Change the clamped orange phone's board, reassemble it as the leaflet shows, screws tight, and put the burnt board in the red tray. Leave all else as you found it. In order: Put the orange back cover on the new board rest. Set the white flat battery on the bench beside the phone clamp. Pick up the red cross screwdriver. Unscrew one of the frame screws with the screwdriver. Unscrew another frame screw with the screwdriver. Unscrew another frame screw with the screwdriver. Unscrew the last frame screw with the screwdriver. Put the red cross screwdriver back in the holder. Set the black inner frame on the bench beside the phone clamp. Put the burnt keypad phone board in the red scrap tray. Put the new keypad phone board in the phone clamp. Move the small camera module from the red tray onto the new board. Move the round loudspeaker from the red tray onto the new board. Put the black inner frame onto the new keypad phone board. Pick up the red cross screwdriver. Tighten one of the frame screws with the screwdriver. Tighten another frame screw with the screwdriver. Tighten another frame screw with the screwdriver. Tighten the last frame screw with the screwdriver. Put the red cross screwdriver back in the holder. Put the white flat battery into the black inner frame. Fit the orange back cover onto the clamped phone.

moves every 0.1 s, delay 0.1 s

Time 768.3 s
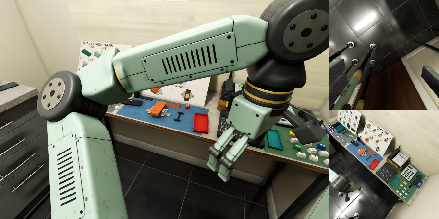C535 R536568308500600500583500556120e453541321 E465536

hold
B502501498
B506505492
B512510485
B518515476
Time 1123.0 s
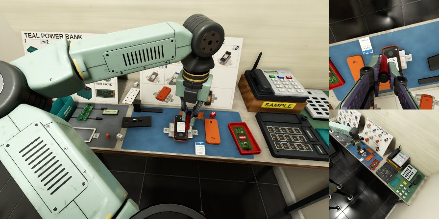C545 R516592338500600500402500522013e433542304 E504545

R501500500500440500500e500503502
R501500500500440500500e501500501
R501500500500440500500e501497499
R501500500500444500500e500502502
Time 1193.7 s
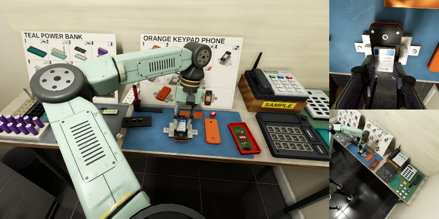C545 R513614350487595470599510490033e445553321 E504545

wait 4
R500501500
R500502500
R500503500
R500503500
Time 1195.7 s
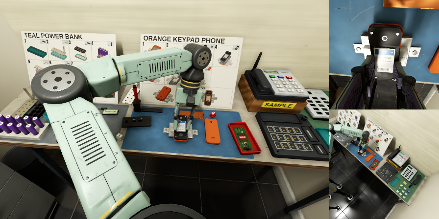C545 R514615350487595470599510490033e445554321 E504545

R500501501
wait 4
R500502501
hold
hold
hold
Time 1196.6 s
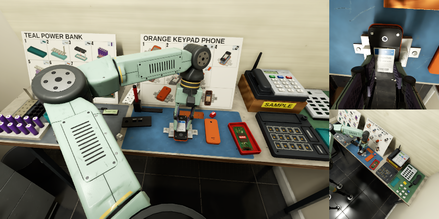C545 R514616351487595470599510491033e445554321 E504545

R500503500
hold
R500503500
R500503500
hold
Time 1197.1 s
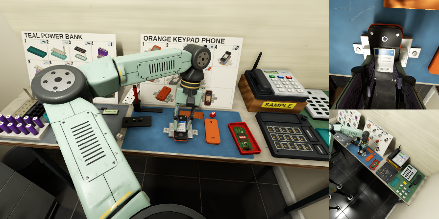C545 R514616351488595470599510491033e444554321 E504545

hold
R500502501
R500501501500500500511
hold
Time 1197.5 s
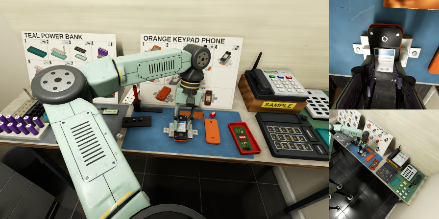C545 R514616351488595470599510491033e444554321 E504545

hold
hold
hold
hold
R500496499
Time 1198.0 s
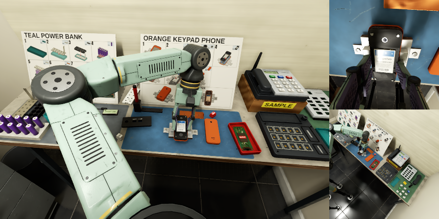C545 R514616351488595470599510492043e444554321 E504545

R501491499500500500516
R505485500501500500500
R512482501503501499500
R524485501507501497500
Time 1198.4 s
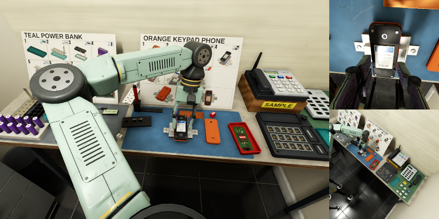C545 R515612351488595471599510491051e446552321 E504545

R535490501510501496500
R542496502512502495500
R544502502512502495500
R543507501512502494500
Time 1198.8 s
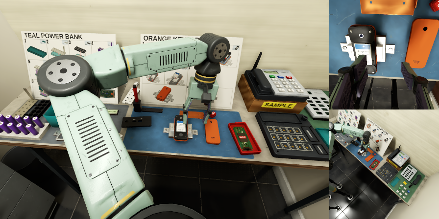C545 R527608351492598483599506491060e450550323 E504545

R538512501511502494500e516499509
R526516501508501496500
R516518501505500497500
R506515501
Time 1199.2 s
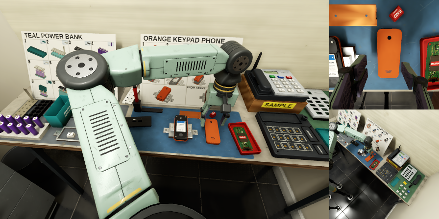C545 R543613351499600499599501489060e457550328 E504545

R502511500
R500506500
hold
hold
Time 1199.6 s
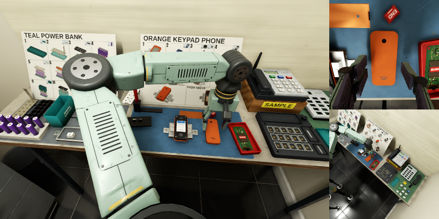C545 R545617351500600500599500489060e457552328 E504545

hold
hold
R500502500
R500505500
R500509499500501500500
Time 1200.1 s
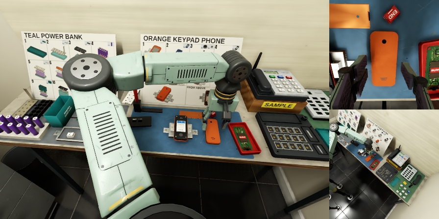C545 R544618352500600500599500489060e457552328 E504545

R500512499
R500512500
R499511500
R500507500
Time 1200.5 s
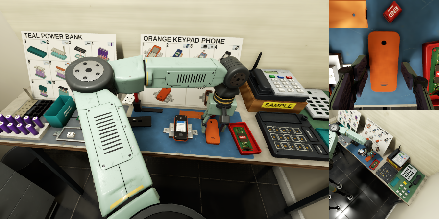C545 R545623351500600500599500488060e457554329 E504545

R500504500
hold
R500501500
hold
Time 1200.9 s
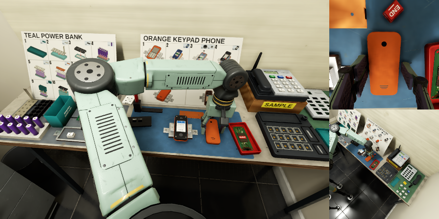C545 R544624351500600500599500488060e457555329 E504545

hold
R500500500500500500460
R500500500500500500460
R500500500500500500460
R500500500500500500460
R500500500500500500490
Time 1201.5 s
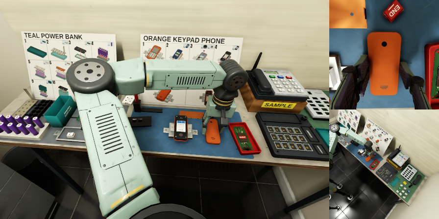C545 R545624351500600500599500488051e457555329 E504545

R500500500500500500490
R500500500500500500490
hold
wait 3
R500496500
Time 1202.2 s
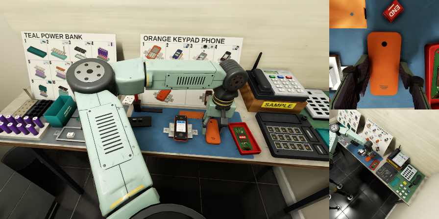C545 R545624351500600500599500488051e457555329 E504545

R500490500
R500482500
R498476500
R492474500
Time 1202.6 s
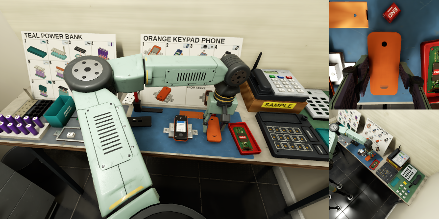C545 R544619351500600500599500488051e457553329 E504545

R484475500
R471481500
R459488500500499501500
R451496500
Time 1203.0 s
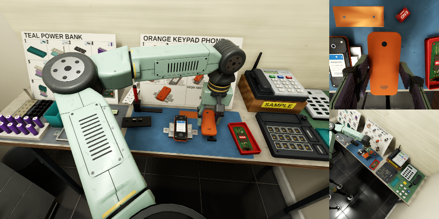C545 R536610352500600501599500488051e451549324 E504545

R450502500499499500500
R457508500499499500500
R468512500
R481512500
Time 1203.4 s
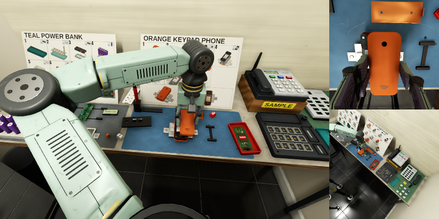C545 R517611352501600500599499490051e436551313 E504545

R492509500
R498505500
hold
hold
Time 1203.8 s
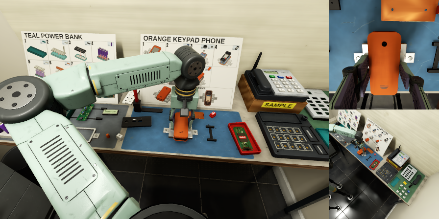C545 R513614352500600500599500490051e433554310 E504545

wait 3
R500500500500499500500
R500501500
R500502500
R500502500
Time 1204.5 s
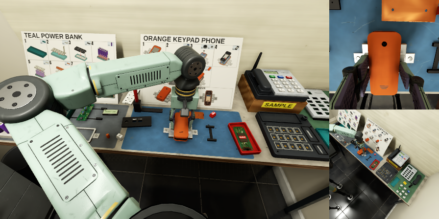C545 R513615352500600500600500491051e433554310 E504545

R500502500
R500503500
R500504500
R500504500
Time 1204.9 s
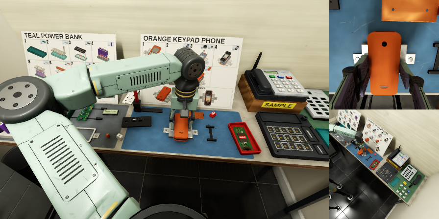C545 R513616352500600500600500491051e433554310 E504545

R500503500
R500503500
hold
hold
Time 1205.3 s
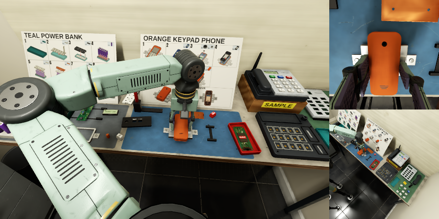C545 R513617352500600500600500491051e433555311 E504545

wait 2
R500501500
R500503500
R500504500
R500506500
R500508500
R500509500
R500509500
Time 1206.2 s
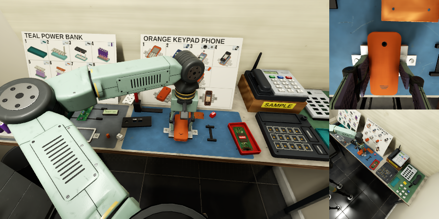C545 R513618352500600500600500491051e433555311 E504545

R500510500
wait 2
R500505500
R500501500
hold
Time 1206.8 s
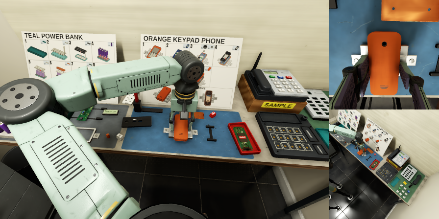C545 R513618352500600500600500491051e433555311 E504545

R500500500500500500519
hold
hold
hold
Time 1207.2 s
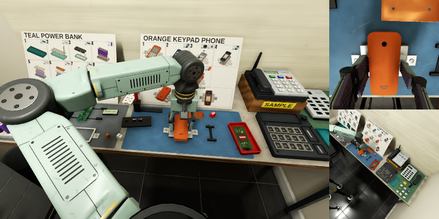C545 R513617352500600500600500491061e432555310 E504545

hold
hold
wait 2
R500495500
R500488499
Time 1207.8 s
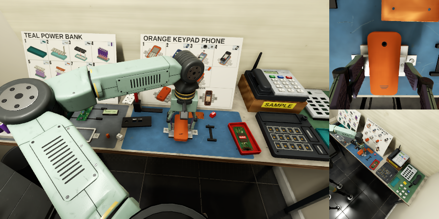C545 R513617352500600500600500491070e433555310 E504545

R500478498
R500471495500500500540
R499465487500500500540
R498464478500500500540e496479484
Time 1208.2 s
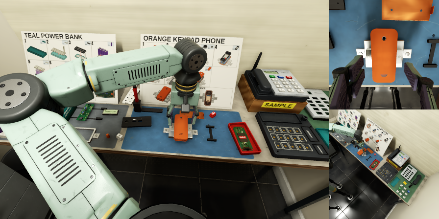C545 R513607350500600500600500491071e433551309 E504545

R497464469500500500540
R497466466499500500539
R497474472
R498483482
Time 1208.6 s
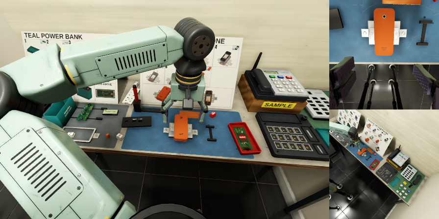C545 R512593338500600501600500491102e430543302 E504545

R499492491
R500498497
hold
hold
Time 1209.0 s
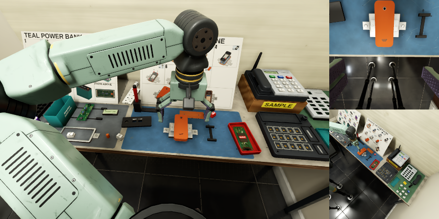C545 R511589334500600500600500491120e429542299 E504545

R500500500
hold
hold
hold
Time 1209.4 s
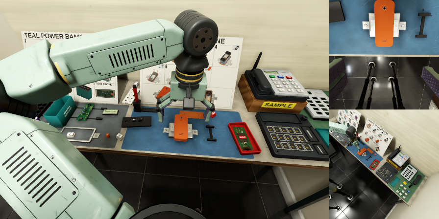C545 R511589334500600500600500491120e429542299 E504545

hold
hold
hold
hold
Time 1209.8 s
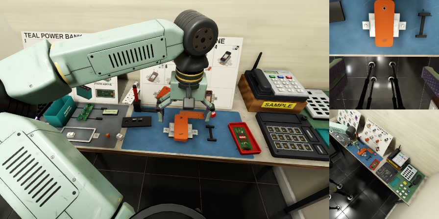C545 R511589334500600500600500491120e429542299 E504545

done
